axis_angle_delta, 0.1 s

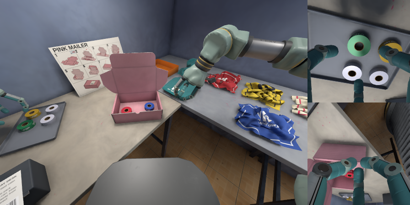R 481 -131 996, 6 35 -93, -93 37 8, 8, tips 0 -12 147, 10 6 147, -11 6 147. L 425 626 951, 0 0 -100, 41 91 0, 74, tips 0 45 146, 40 -22 146, -39 -23 146. Base. Camera 109 0 1292, 74 -2 -67, -2 -100 0

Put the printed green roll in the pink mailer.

right position: 0.0 0.0 0.0; gripper: 0.8; thumb: 0.0 0.0 0.0; index: -0.1 0.0 0.0; middle: 0.0 0.0 0.0
left position: 0.1 -0.1 -1.0; rotation: 0.10 0.03 0.99 0.7; gripper: 7.5; thumb: 0.0 0.0 0.0; index: 0.0 0.0 0.0; middle: 0.0 0.0 0.0
base: 0.0 0.0 0.0
